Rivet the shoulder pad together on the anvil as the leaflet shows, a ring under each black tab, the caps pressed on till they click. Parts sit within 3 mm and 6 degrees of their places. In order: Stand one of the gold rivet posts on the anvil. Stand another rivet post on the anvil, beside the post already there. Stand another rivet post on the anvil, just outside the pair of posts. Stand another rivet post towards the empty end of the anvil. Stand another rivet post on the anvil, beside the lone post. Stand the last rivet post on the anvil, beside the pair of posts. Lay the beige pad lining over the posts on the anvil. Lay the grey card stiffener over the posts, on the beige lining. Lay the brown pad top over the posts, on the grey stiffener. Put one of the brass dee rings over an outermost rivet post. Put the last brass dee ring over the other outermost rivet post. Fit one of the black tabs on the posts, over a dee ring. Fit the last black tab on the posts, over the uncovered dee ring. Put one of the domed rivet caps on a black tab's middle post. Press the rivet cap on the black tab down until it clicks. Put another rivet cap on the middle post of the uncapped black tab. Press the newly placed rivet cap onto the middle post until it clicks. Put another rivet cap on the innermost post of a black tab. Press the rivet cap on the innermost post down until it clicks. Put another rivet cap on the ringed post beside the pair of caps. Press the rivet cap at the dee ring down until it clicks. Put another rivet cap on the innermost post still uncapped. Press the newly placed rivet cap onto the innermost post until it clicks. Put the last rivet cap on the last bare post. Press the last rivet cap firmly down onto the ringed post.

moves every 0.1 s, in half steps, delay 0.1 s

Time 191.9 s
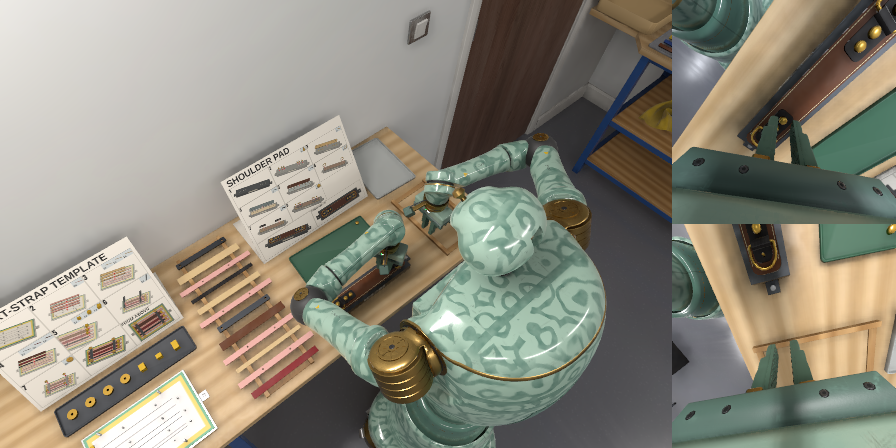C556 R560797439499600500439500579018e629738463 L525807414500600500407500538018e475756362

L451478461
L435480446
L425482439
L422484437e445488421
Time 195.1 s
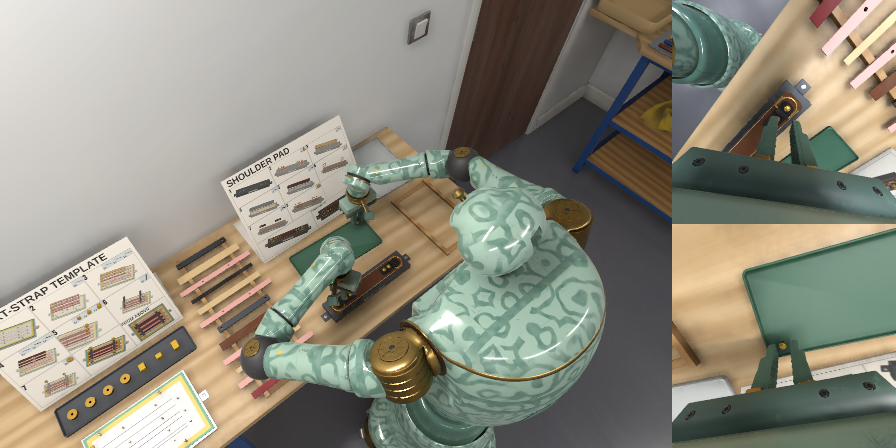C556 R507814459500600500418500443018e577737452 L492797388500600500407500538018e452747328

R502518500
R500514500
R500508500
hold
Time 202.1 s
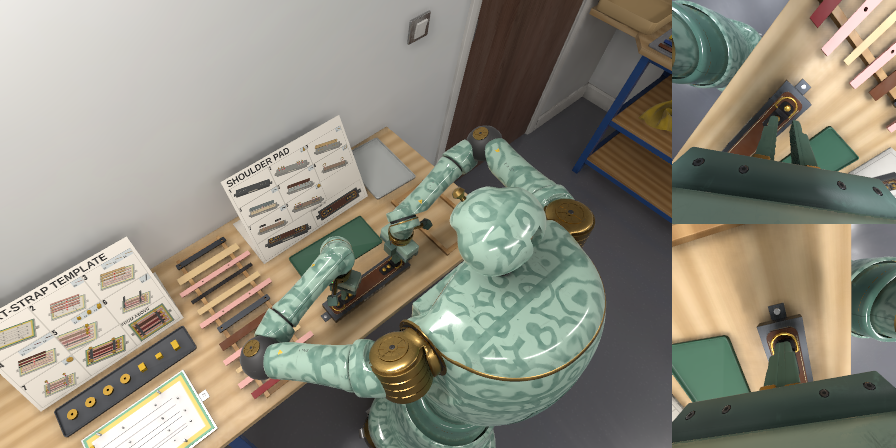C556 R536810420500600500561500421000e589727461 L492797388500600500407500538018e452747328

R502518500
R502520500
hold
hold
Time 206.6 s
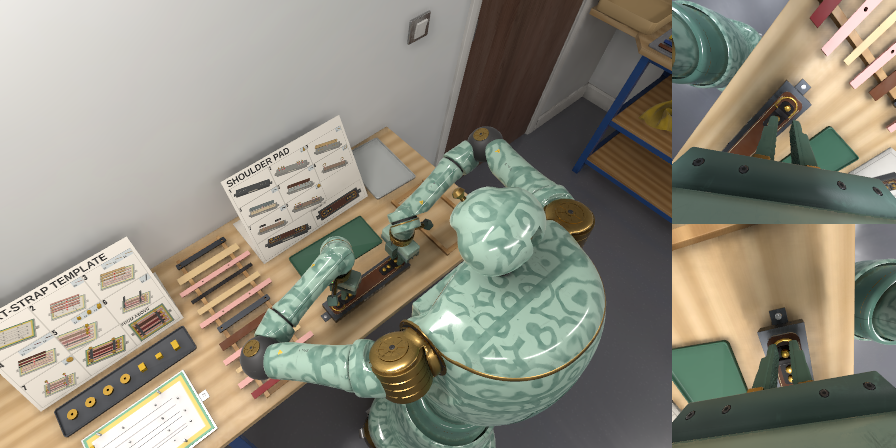C556 R537812421500600500562500421013e590728461 L492797388500600500407500538018e452747328

R500498500500500500497
R500500498
R500500498500500500497
hold
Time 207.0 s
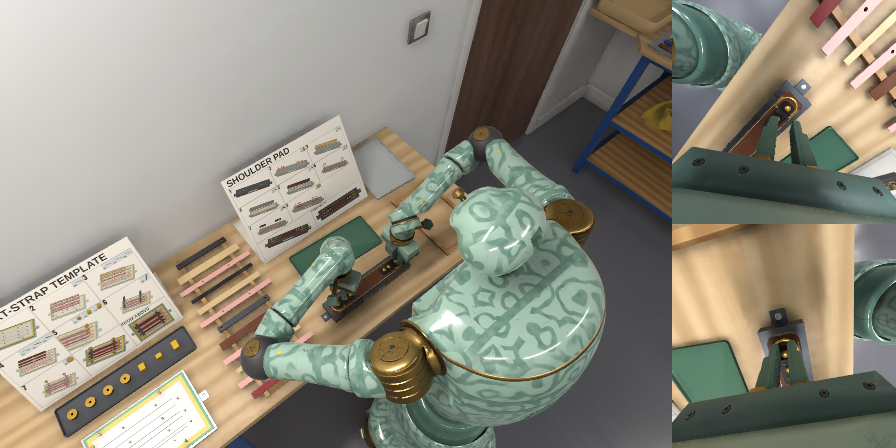C556 R537811421500600500561500421011e590728461 L492797388500600500407500538018e452747328

hold
hold
R502498500
R502496500
R500496500
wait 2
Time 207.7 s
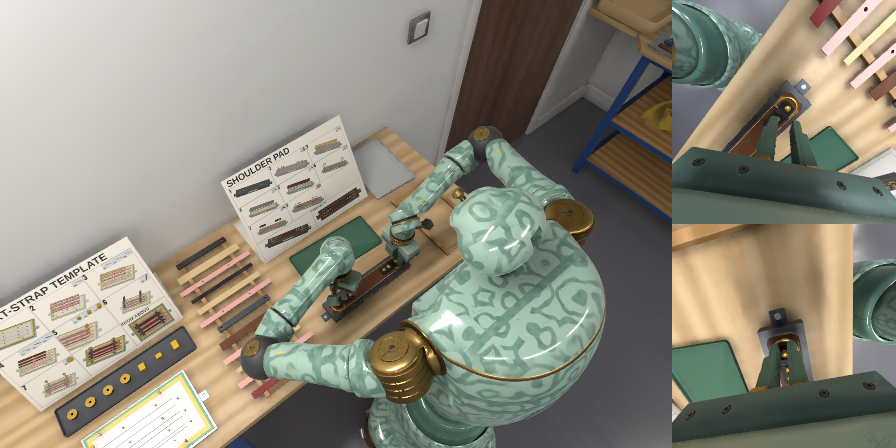C556 R537811421500600500562500421011e590727461 L492797388500600500407500538018e452747328

hold
R502502500
R501504498
hold
R500500500
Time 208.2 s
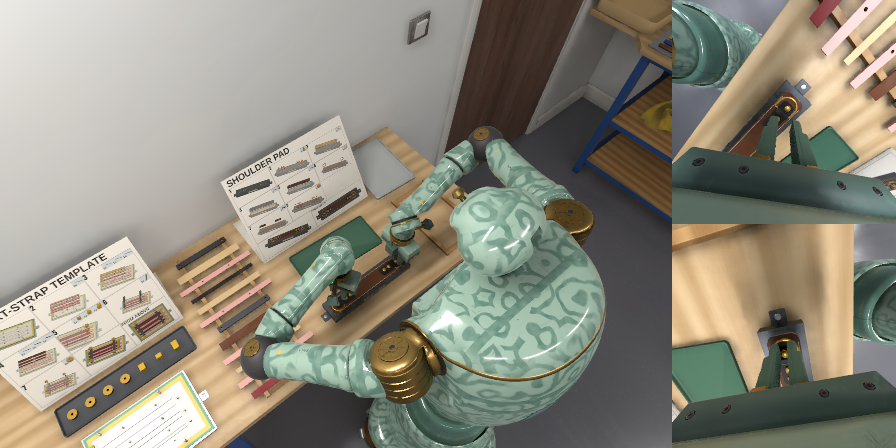C556 R537811421500600500561500421011e590728461 L492797388500600500407500538018e452747328

hold
hold
R500500500500502500507
hold
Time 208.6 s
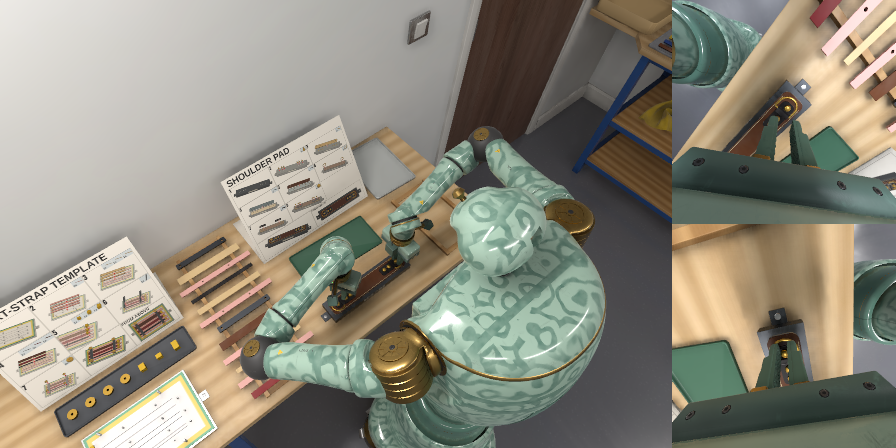C556 R537811421500600500561500421011e590728461 L492797388500600500407500538018e452747328

hold
hold
R501494498 L500494500500500500527
R502482500 L500480500
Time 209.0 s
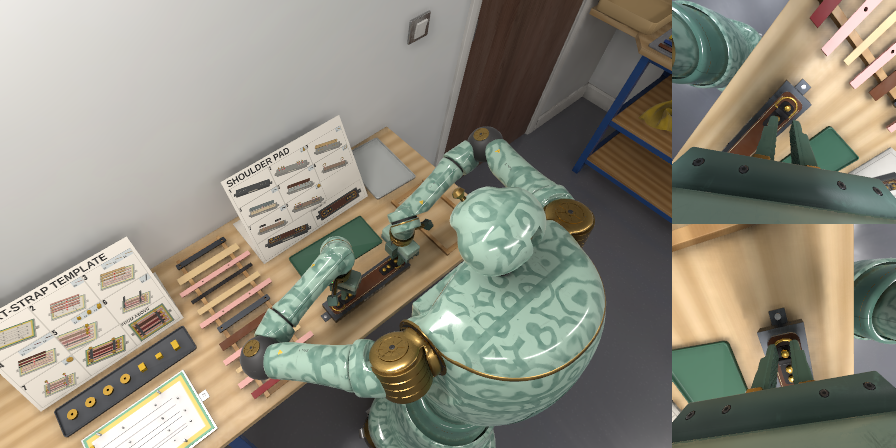C556 R537811421500600500561500421018e590728461 L492797388500600500407500538023e452747328

R502470501500500502527 L500468498
R507464504 L500462498
R517458512 L502468500
R533450525 L502482500
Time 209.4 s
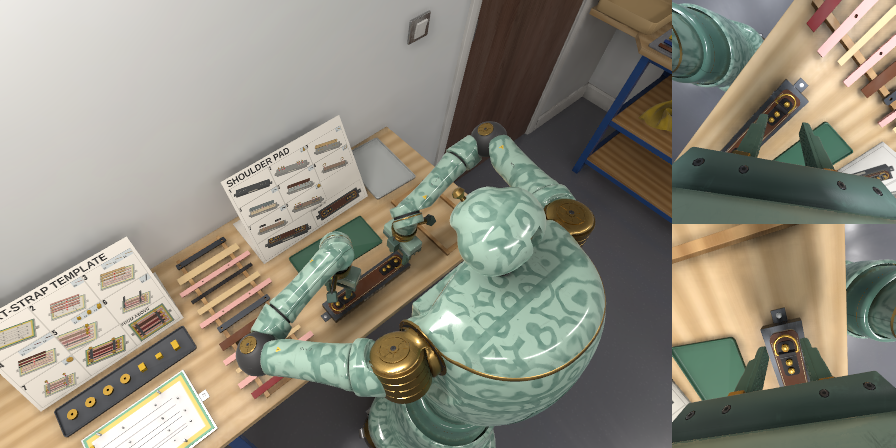C556 R538805422500600501561501421045e592724462 L492790388500600500407500538045e450743329

R544446534
R549446539
R548452535 L500500500
R540460529
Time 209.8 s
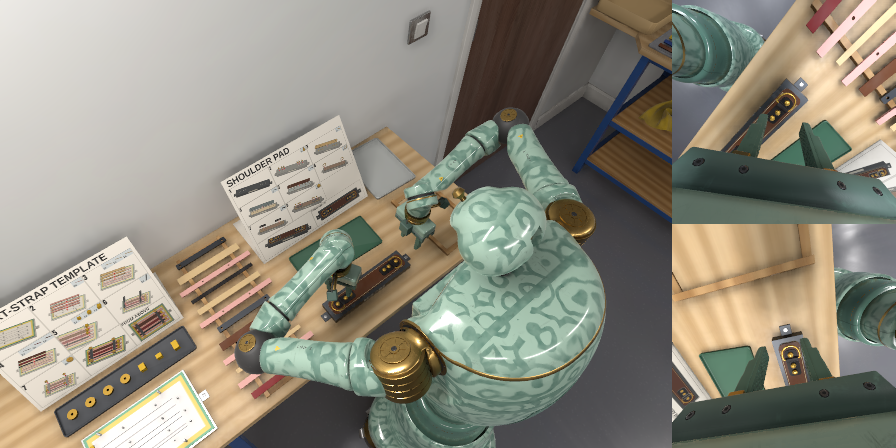C556 R547794429499600501561501421045e604716466 L492789388500600500407500538045e450742330

R528472522
R513486511
R504496501
hold
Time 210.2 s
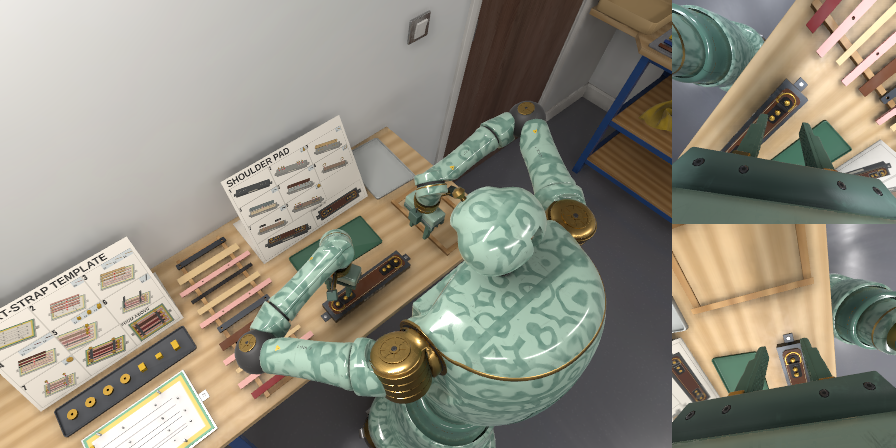C556 R552789433499600500561501421045e613712467 L492789388500600500407500538045e450742330

hold
hold
hold
hold
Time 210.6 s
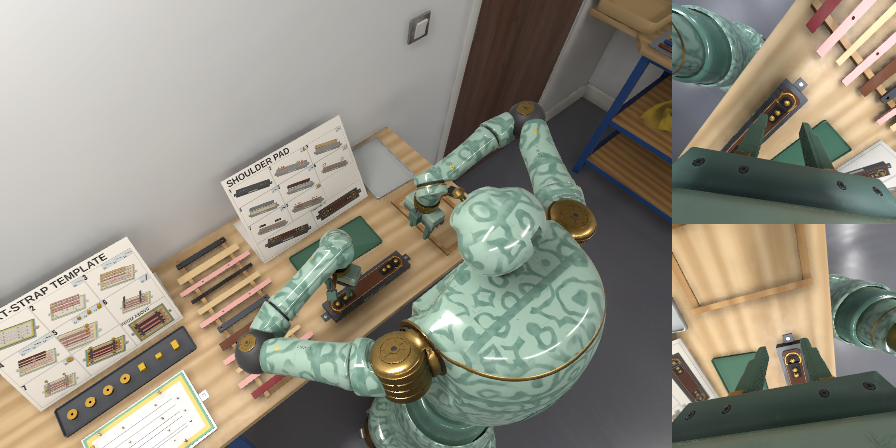C556 R552789433500600500561500421045e613712467 L492789388500600500407500538045e450742330

hold
hold
hold
hold
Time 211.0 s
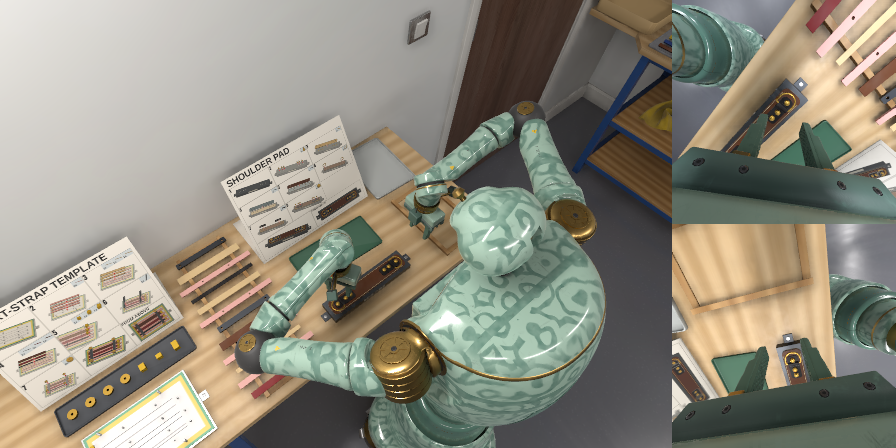C556 R552789433500600500561500421045e613712467 L492789388500600500407500538045e450742330

done
